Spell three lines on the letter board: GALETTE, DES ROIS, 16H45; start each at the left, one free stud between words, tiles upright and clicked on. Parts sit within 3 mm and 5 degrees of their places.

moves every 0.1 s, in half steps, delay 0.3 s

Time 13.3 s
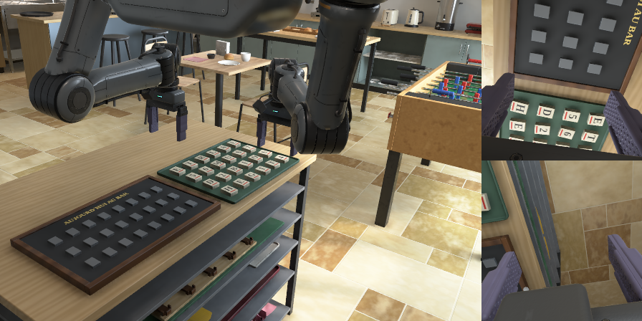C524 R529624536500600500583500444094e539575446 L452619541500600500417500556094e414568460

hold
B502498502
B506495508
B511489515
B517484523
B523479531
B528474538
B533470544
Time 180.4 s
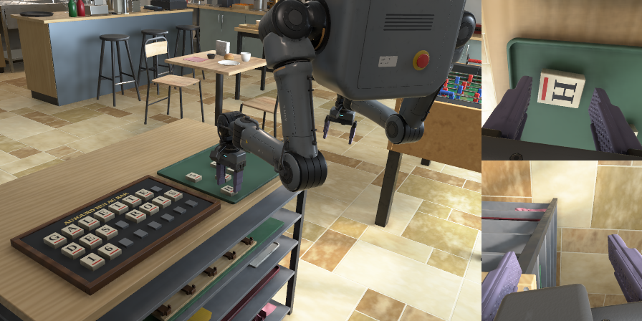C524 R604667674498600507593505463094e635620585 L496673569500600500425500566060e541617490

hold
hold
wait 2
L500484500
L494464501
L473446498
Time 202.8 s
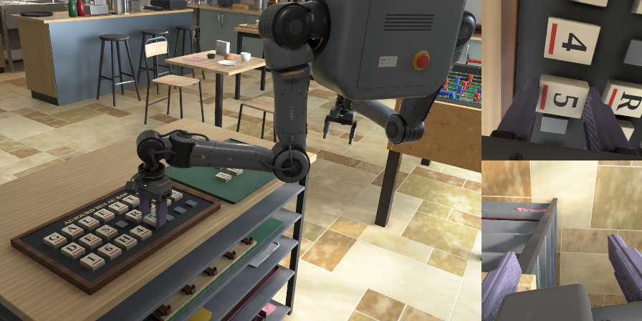C524 R605667674498600507593505463094e635620585 L447669509500600500418500557045e536623516

L502510501
L502516501500498500500
L500518500
L503522500
L507524501
L510526503
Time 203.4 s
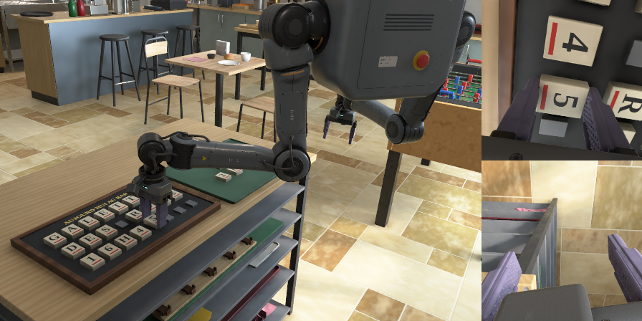C524 R604667674498600507593505463094e635620585 L447671509500600500417500555045e536623517

L513534503
L513534503
hold
hold
L507516501
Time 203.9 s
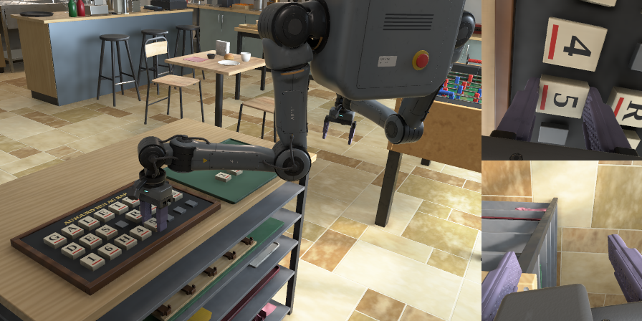C524 R604667674498600507593505463094e635620585 L447673509499600500417499555045e537622518

L502502501501500498515
L500498500
hold
hold
hold
hold
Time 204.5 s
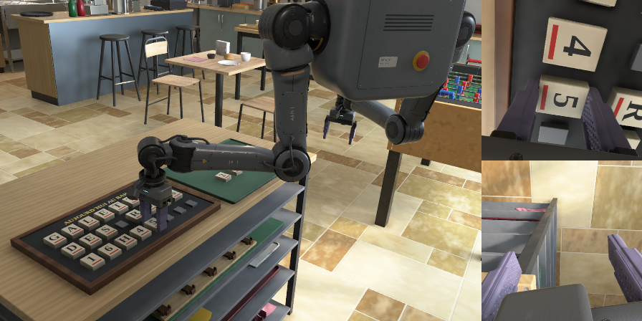C524 R605667674498600507593505463094e635620585 L447673509500600500417500555045e537623518

L500496500
L500484500
L498468496500500500534e497500485
L496448473
L496438445
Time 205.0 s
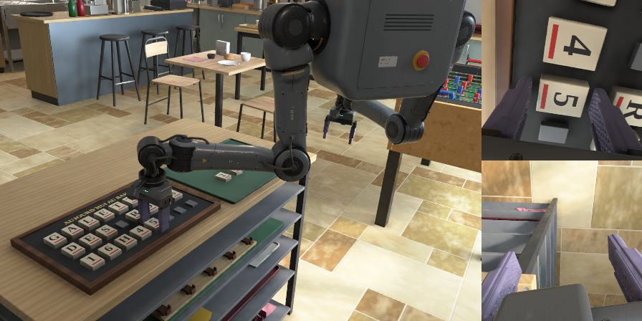C524 R604667674498600507593505463094e635620585 L447672509500600501417500555060e536623518

L495448421
L494466407
L494480407
L495490418
L496496442
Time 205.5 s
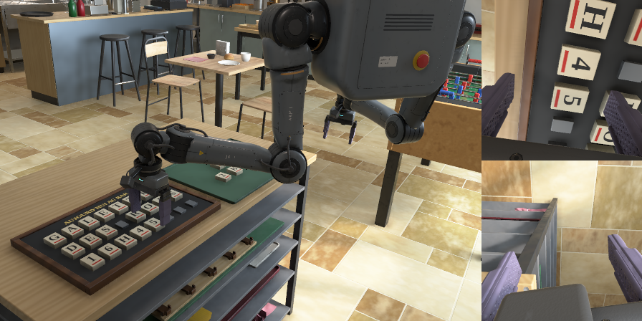C524 R604667674498600507593505463094e635620585 L446660498500600501417500555094e533623515

L497498466
L500498484
hold
hold
hold
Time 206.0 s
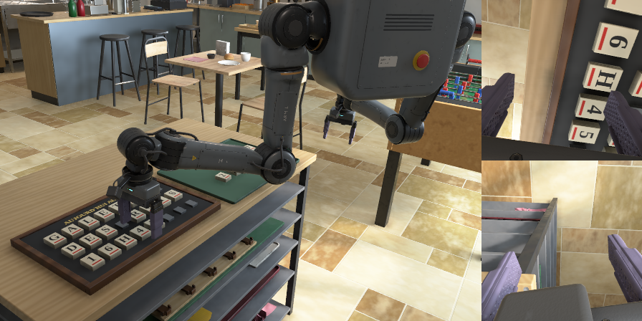C524 R604667674498600507593505463094e635620585 L444657479500600501417499555094e525623513

hold
hold
hold
hold
hold
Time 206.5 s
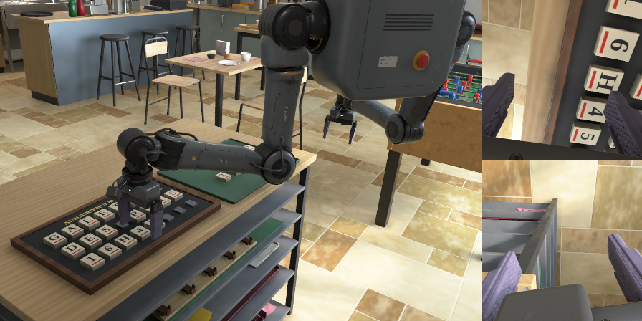C524 R604667674498600507593505463094e635620585 L445657478500600501417500555094e525623513

hold
hold
hold
hold
hold
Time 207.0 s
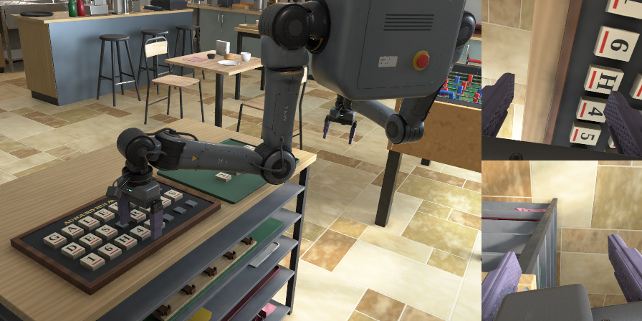C524 R604667674498600507593505463094e635620585 L445657478500600501417500555094e525623513

done
